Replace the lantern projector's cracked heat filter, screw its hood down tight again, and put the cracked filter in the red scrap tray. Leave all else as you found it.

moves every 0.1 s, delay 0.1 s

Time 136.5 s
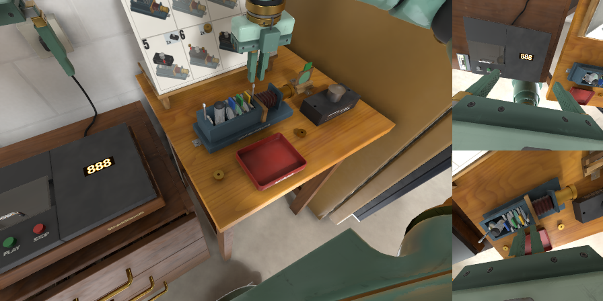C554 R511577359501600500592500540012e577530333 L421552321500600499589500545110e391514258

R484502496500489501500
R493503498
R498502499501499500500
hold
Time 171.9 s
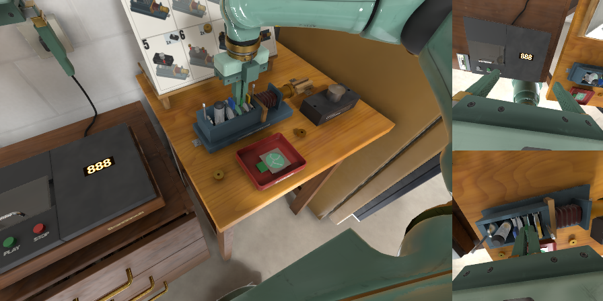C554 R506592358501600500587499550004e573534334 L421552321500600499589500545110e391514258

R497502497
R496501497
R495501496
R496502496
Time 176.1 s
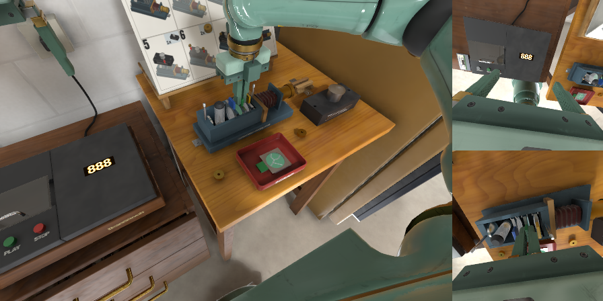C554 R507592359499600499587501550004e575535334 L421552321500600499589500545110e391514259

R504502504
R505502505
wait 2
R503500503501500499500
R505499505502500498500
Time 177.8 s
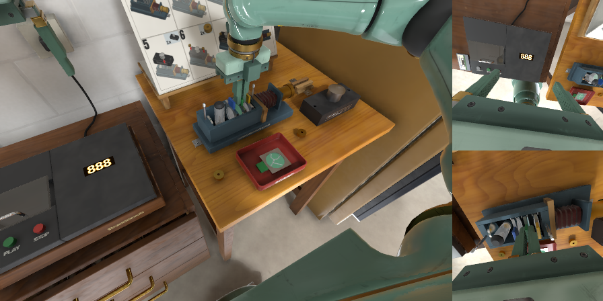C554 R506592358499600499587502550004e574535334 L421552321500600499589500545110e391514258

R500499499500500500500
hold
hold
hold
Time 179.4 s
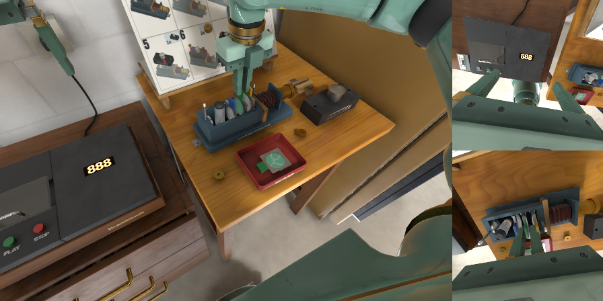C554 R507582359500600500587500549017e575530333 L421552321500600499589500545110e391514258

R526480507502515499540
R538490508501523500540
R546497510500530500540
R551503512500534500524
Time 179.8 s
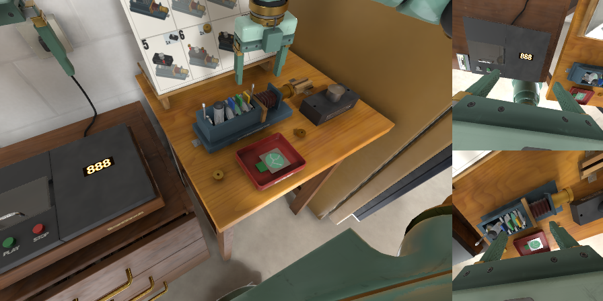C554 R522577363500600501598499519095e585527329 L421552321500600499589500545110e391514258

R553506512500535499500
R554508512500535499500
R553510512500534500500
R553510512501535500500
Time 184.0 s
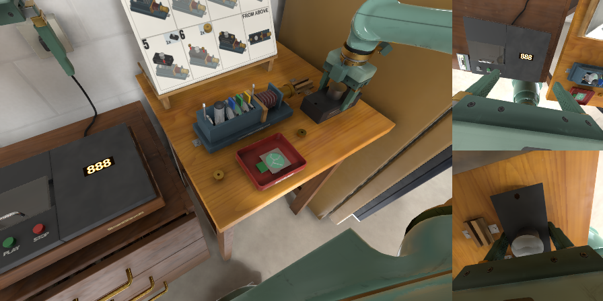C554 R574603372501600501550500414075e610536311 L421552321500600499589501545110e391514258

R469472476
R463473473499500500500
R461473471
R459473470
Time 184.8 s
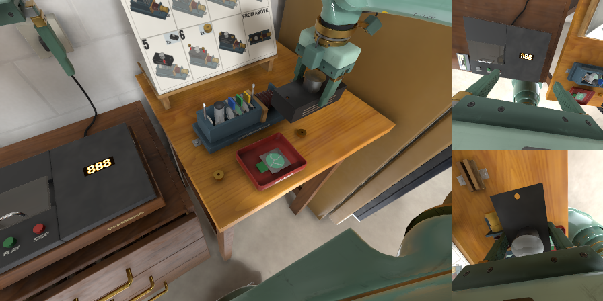C554 R542581352502600501550500414075e603528318 L421552321500600499589501545110e391514259

R449481498
R447483502
R447484504500500501500
R448485505
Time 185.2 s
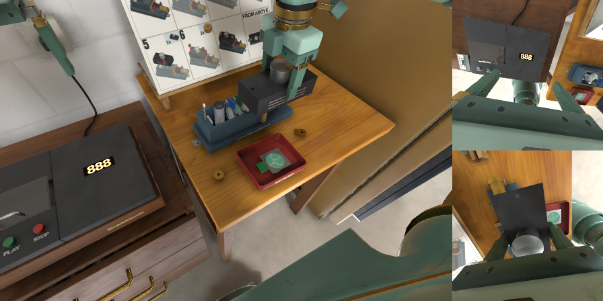C554 R521573352502600501550499413075e585520328 L421552321500600499589501545110e391514258

R452489504
R462500503
R473512502
R486522502
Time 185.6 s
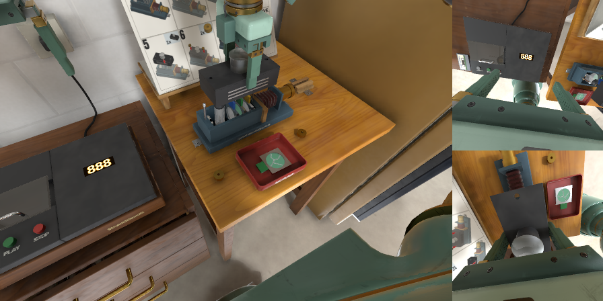C554 R502572354502600501549500413075e569518333 L421552321500600499589500545110e391514258

R496527501
R500525500
R501521499
R501514499
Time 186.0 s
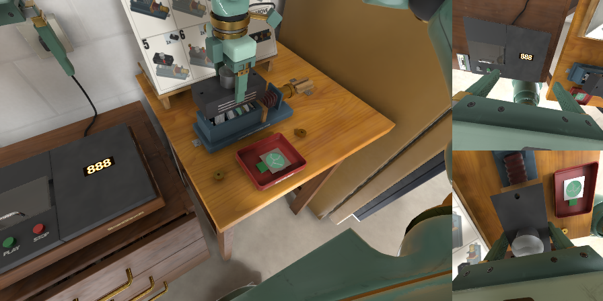C554 R500582355501600501549500413075e568524334 L421552321500600499589500545110e391514258

R500508500
R500503500
hold
hold
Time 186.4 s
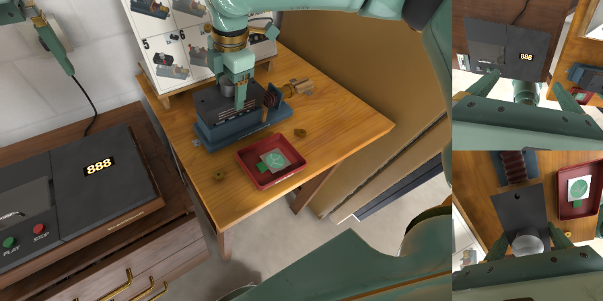C554 R500586355501600501549500413075e568526335 L421552321500600499589500545110e391514258

hold
hold
R501499499
hold
R501498499
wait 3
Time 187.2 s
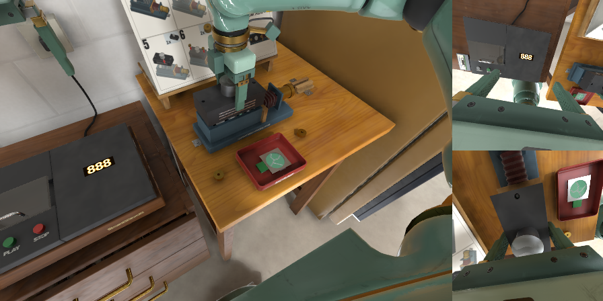C554 R500586355501600501549500413075e569526334 L421552321500600499589500545110e391514258

R501500500
R501501500
R501502500
R500503499
R500503499
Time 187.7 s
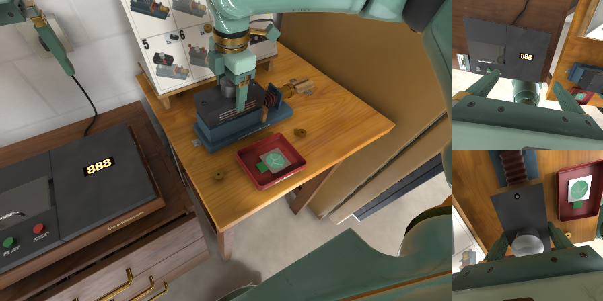C554 R500587355501600501549500413075e569526335 L421552321500600499589500545110e391514258

R500503500
R500503500
R500503500e500499500
Re499498500
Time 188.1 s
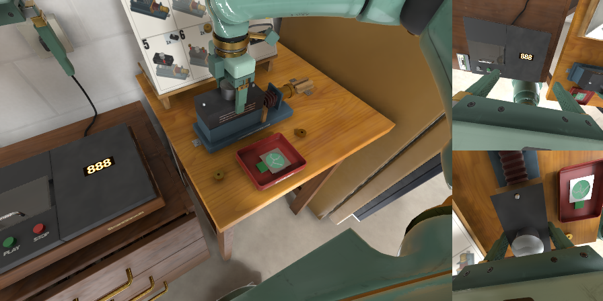C554 R500589355501600501550500413075e569527335 L421552321500600499589500545110e391514258

R501501499500501500500
hold
hold
hold
R500499500500500500500
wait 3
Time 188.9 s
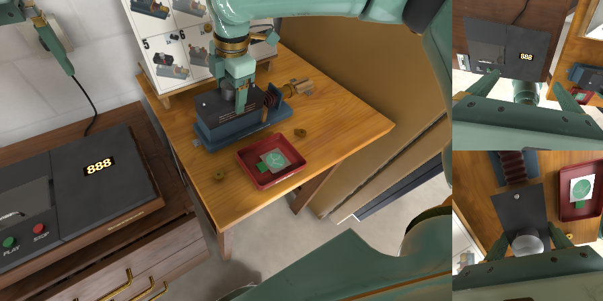C554 R500589355500600501550501413075e569527335 L421552321500600499589500545110e391514258

R500500500500500500534
R501501500
hold
R501501499
R501499499
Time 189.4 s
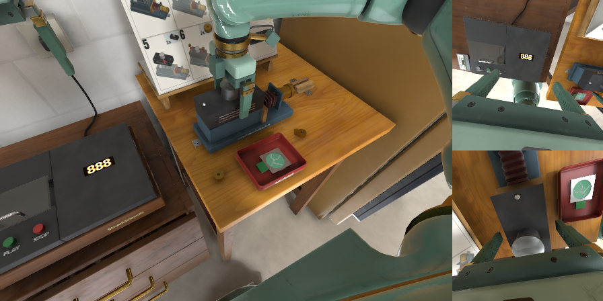C554 R500589355500600501550501413109e569527335 L421552321500600499589500545110e391514258

R501495499
R500489499
R500481499
R500473499
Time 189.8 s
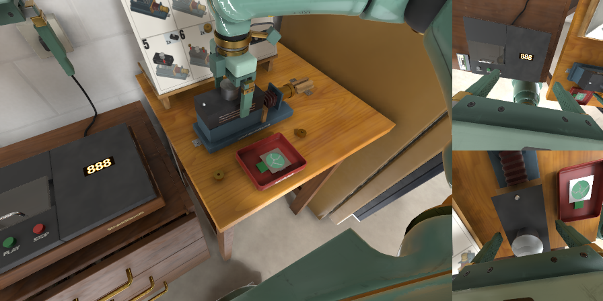C554 R501586355500600501550501413109e569525334 L421552321500600499589500545110e391514258

R500468499500501499500
R499468498500499499500
R499472496500495500500
R499478491500489500500
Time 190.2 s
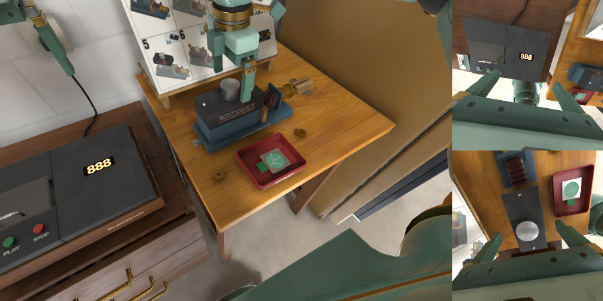C554 R500574354501600501551501414109e569518333 L421552321500600499589500545110e391514258

R497489483500478500500
R496501476499468499500
R495511470499460499500
R495516466500454500460
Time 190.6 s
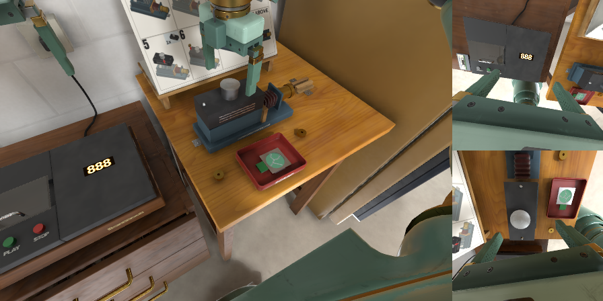C554 R499571347501600501578499438109e569520333 L421552321500600499589500545110e391514258

R495519466500452500460
R495521467499453500460
R495524469499453500466
R496525471499453500500
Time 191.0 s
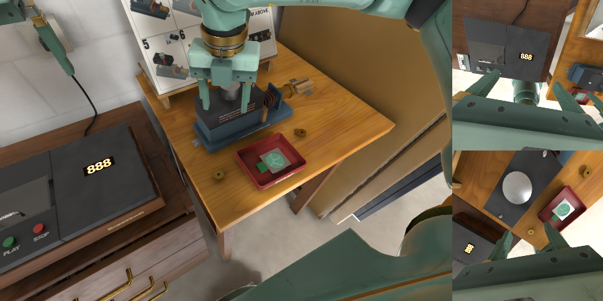C554 R496579333501600501600499504050e567529335 L421552321500600499589500545110e391514258

R496527471500453500500
R496528473500455500500
R496528476499459500500
R497528480499465500500
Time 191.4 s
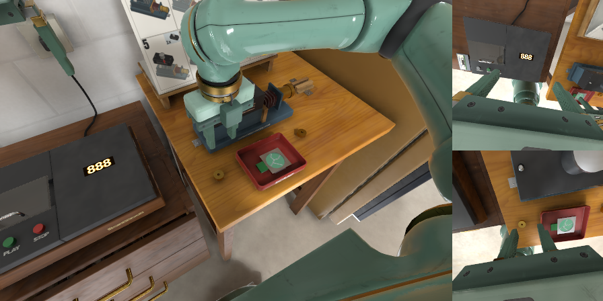C554 R494591321501600501575498566039e563542336 L421552321500600499589500545110e391514258

R498527486500477501500
R499523491500487501500
R500515496
R500508499
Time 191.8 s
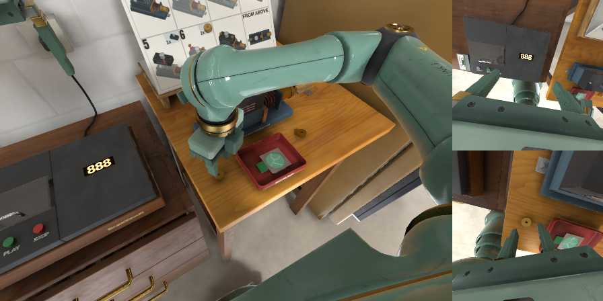C554 R493602316501600500551499586039e562551335 L421552321500600499589500545110e391514258

hold
hold
hold
hold
hold
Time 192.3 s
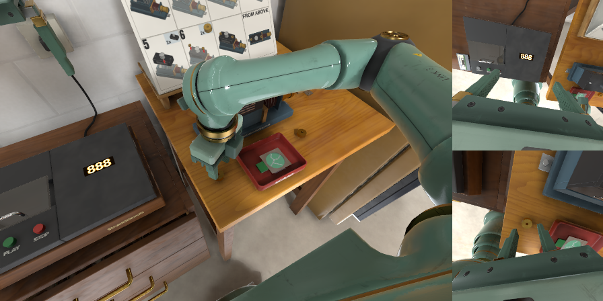C554 R493604316501600500551499586039e562551335 L421552321500600499589500545110e391514258

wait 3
R500500500
hold
hold
R500503499
R499507499
R499512500
R500515500
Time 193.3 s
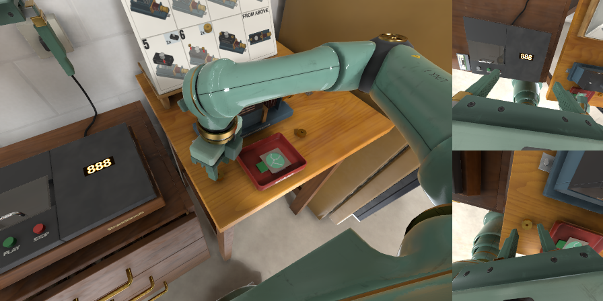C554 R493606316501600500551499586039e562554335 L421552321500600499589500545110e391514258

R500515499
R500514499
R500510500
R500506500
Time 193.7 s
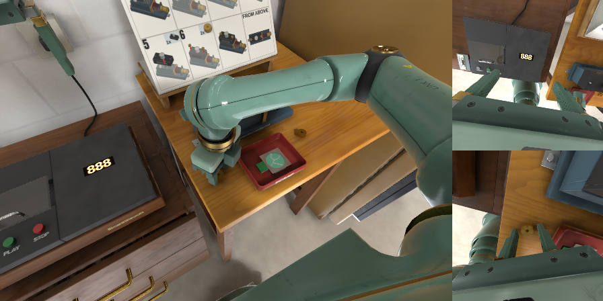C554 R493612316501600500551499586039e562558334 L421552321500600499589500545110e391514258

hold
hold
R501499499500500500460
hold
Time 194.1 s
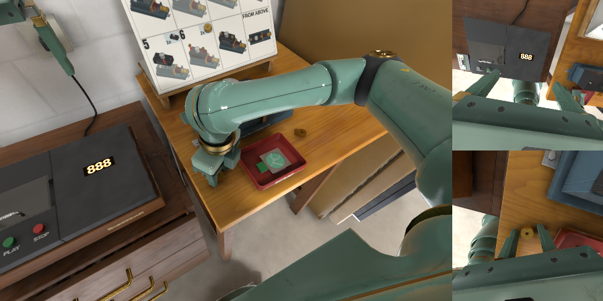C554 R493613316501600500551499586039e563558333 L421552321500600499589500545110e391514258

hold
hold
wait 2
R500496500500499500500
R499490501500498500500
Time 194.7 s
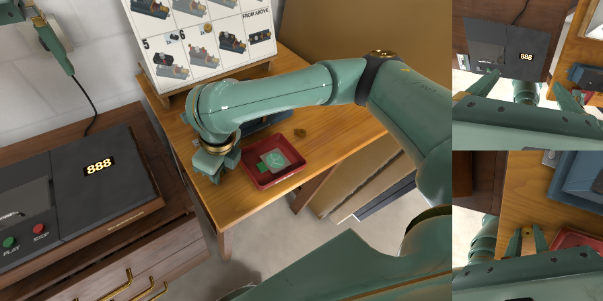C554 R493613316501600500551499586023e563558334 L421552321500600499589500545110e391514258

R498479505500494500500
R497469509500489500500
R496460514500483500500
R495454517500479500500
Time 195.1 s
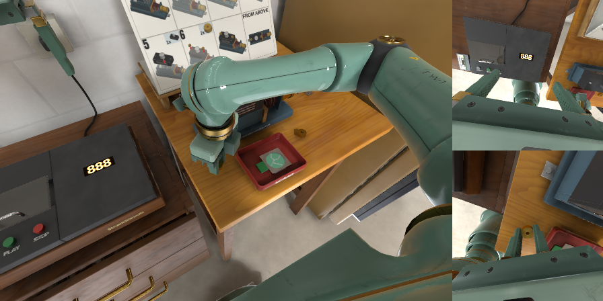C554 R492601320500600500536500593023e562550335 L421552321500600499589500545110e391514258

R495452519500477499500
R494453520500476499500
R493460523500476500500
R492469527500476500500
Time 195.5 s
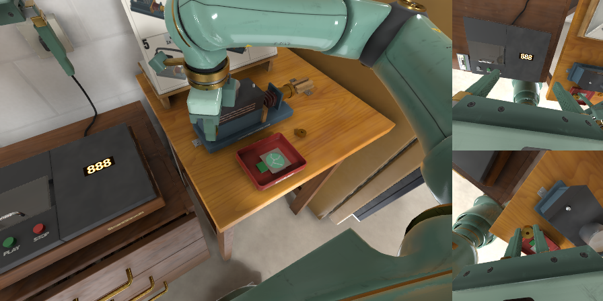C554 R489581329501600500502500600023e559539337 L421552321500600499589500545110e391514259

R491484533501477500500
R490497535501479500500
R491507529501484500500
R494511522501489501500
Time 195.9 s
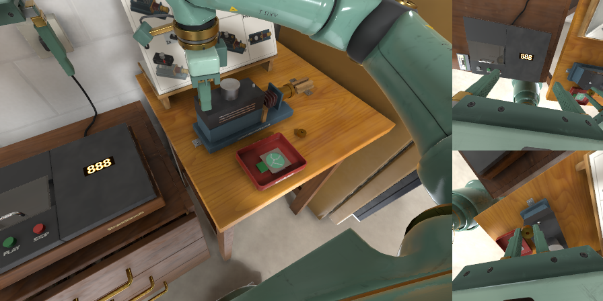C554 R485578342501600500471501596023e554541337 L421552321500600499589500545110e391514258

R497510512501494501500
R499508504
R500505500
R500503499
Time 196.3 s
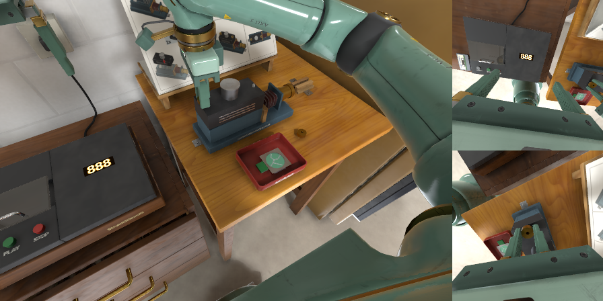C554 R485582346501600501466500594023e553545337 L421552321500600499589500545110e391514258

hold
hold
R500501499500523500500
R500501499500546500500
R500499499500556500500
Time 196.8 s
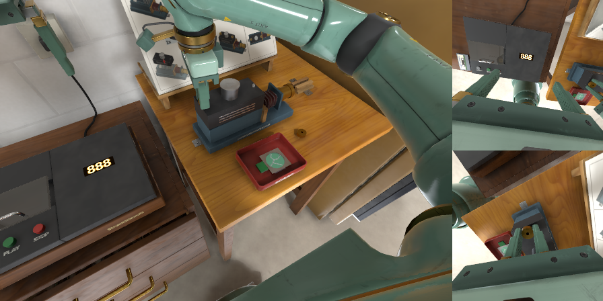C554 R485582346501600501488500599022e554542337 L421552321500600499589500545110e391514258

R500499499500557500500
R500499499500556500500
R500499498500556500500
R500499498500556500500
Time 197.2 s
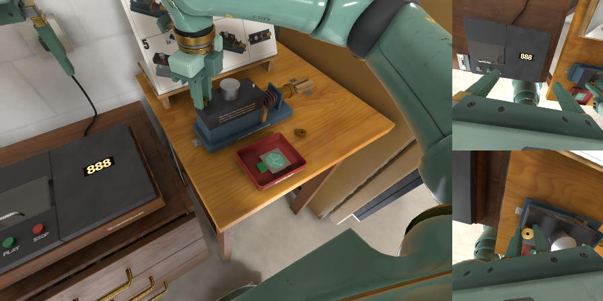C554 R485582346501600501566499575022e555535337 L421552321500600499589500545110e391514258

R500500498500556500500
R499500498500556500500
R499500498500556500500
R499500497500557501500
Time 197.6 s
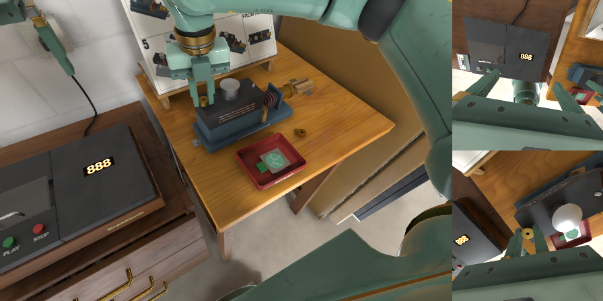C554 R485582346501600500600499502022e555528337 L421552321500600499589501545110e391514258

R499500497500556500500
R498500498500556500500
R498500498500557501500
R498500498500557501500
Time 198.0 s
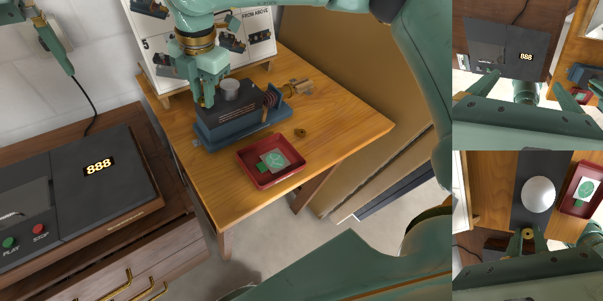C554 R485582346501600500568500427022e555521336 L421552321500600499589501545110e391514259

R497500498500557500500
R497500498500557500500
R497500499500556501500
R497500499501557501500
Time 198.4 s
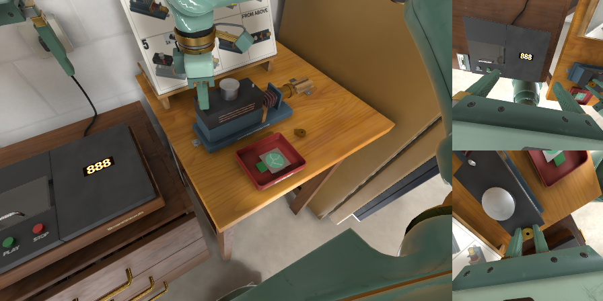C554 R485582346501600500491500400022e554514334 L421552321500600499589501545110e391514259

R497500499501557501500
R497500500500556501500e494481493
R497500500500556501500
R497500500501556501500e496490496
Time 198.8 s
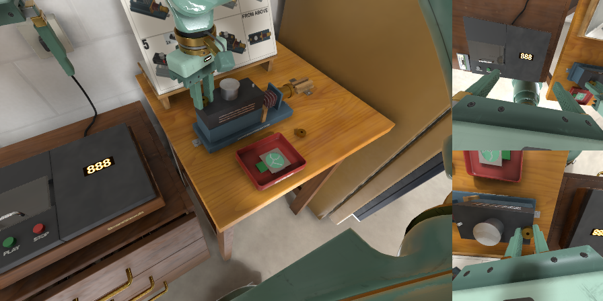C554 R485582346501600500420501440022e551506331 L421552321500600499589501545110e391514259

R498500500501557501500e499498499
R498500501501557501500e499500500
R498500501501552500500e500500500
R498500501501533501500
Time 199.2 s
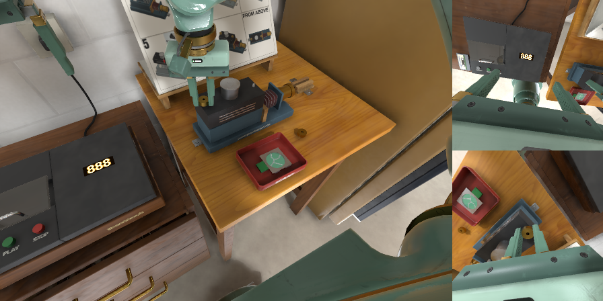C554 R485582346501600500402501519022e551505331 L421552321500600499589500545110e391514258

R499500501501513501500
hold
hold
R500500500500500500500
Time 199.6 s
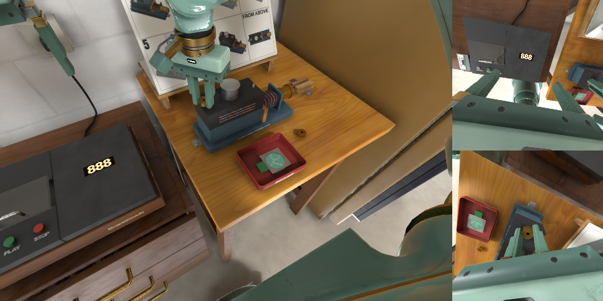C554 R485582346501600500408501539022e551505331 L421552321500600499589500545110e391514259

hold
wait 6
R500499500500496500514
R500500500500476500512
R499500500500455500500
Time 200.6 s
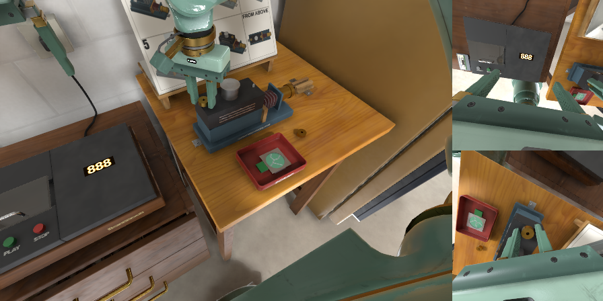C554 R485582346501600500403501525034e552507331 L421552321500600499589500545110e391514258

R500500500500446500500
R500500500500444500500
R500500499500444500500
R500500499500443500500
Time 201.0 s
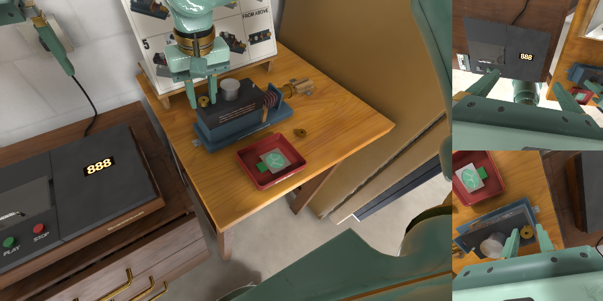C554 R485582346501600500416501445034e554515334 L421552321500600499589500545110e391514258

R501499500500445500500
R501499500500445500500
R500500499500444500500
R500500499500443500500
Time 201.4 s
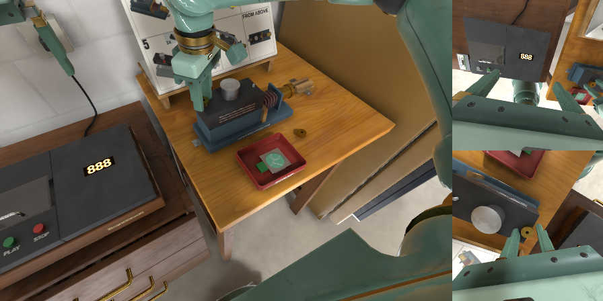C554 R485582346501600500484500401034e555523336 L421552321500600499589500545110e391514258

R500499499500444500500
R501499499500444500500
R501500500501444500500
R500500500501444500500
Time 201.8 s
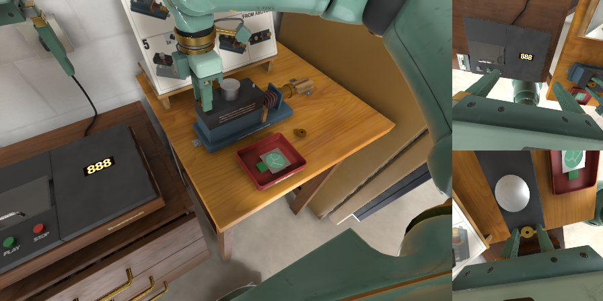C554 R485582346501600500563500422034e556530337 L421552321500600499589500545110e391514258

R500500499500444500500
R500499499500444500500
R501499499500445500500
R501500499500444500500
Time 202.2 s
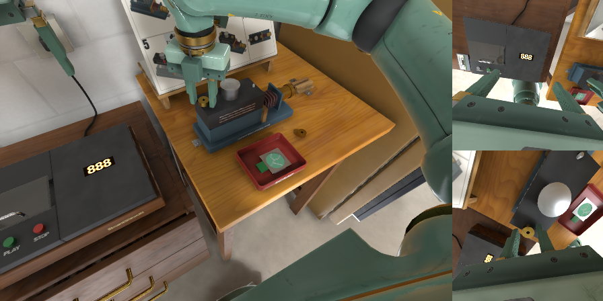C554 R485582346500600500600500494034e556537337 L421552321500600499589500545110e391514258

R500500499500444500500
R500500499501444500500
R500500500501444500500
R501499500500444500500
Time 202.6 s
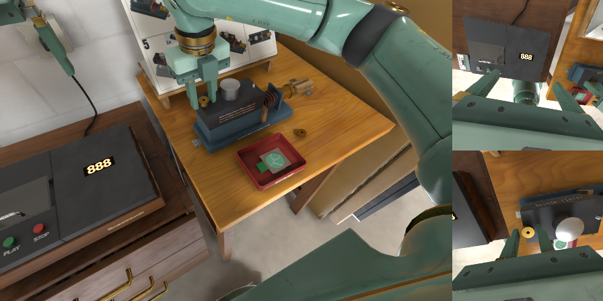C554 R485582346501600501571499571034e554544337 L421552321500600499589500545110e391514258

R501499499500444500500
R500500499500444500500
R500500499500444500500e495511498
R500499500500448500466
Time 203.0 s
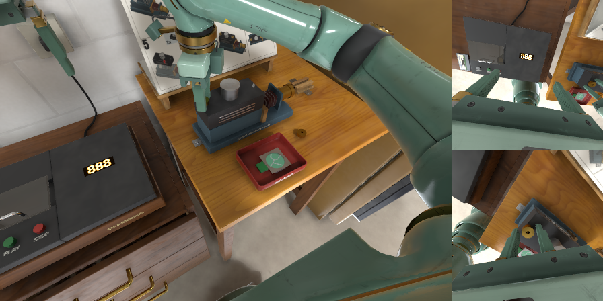C554 R485582346501600500495500600034e552550336 L421552321500600499589500545110e391514258

R501499500500468500500
R500500499500493500500
R500500499501522500500
R500500499500545500500
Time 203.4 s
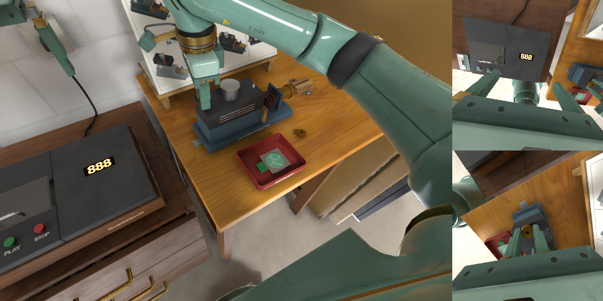C554 R485582346501600501480500598023e552550336 L421552322500600499589500545110e391514259

R500500499500555500500
R500500499500557500500
R500500499500556500500
R500500499500557500500
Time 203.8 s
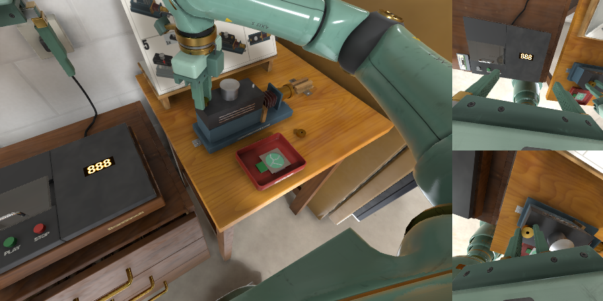C554 R485582346500600501559499581023e554542337 L421552322500600499589500545110e391514259

R500500499499556500500
R500500499499556500500
R500500499500555500500
R500500499500556500500
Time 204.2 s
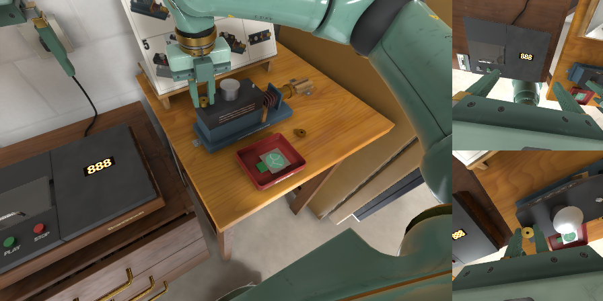C554 R485582346500600501599499511023e556535337 L421552322500600499589500545110e391514259

R500500499500556500500
R500500499500557500500
R500500499500556500500
R500500499500556500500
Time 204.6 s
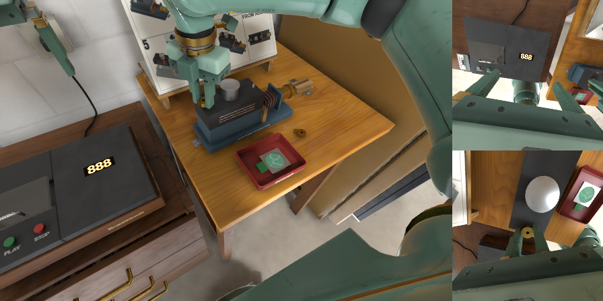C554 R485583346501600501574500433023e556527337 L421552322500600499589500545110e391514259

R500500499500556500500
R500500499500556500500
R500500499500556500500
R500500499500556501500
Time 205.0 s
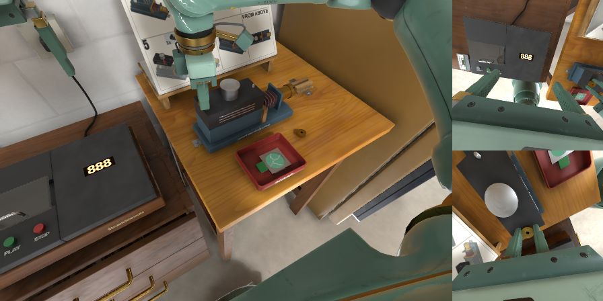C554 R485583346501600501501501400023e555520335 L421552322500600499589500545110e391514259

R500500499500556501500
R500500499500555500500
R500501499500556500500
R500501499500556500500
